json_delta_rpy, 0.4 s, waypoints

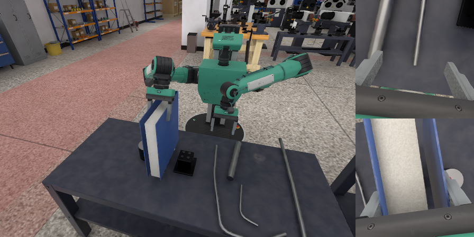R 790 -217 887, 38 1 -92, -1 -100 -1, 71. L 623 57 745, 20 -1 -98, 0 -100 1, 94. Camera 1373 30 1317, -79 -22 -57, -27 96 0

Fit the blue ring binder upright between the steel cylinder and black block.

{"right": {"position": {"x": -2.1, "y": 0.5, "z": -31.6}, "rotation": {"roll": -0.1, "pitch": 1.0, "yaw": 0.1}, "grip": 0.56}, "left": {"position": {"x": -0.6, "y": 0.2, "z": 0.6}, "rotation": {"roll": 0.0, "pitch": -0.1, "yaw": 0.0}}}
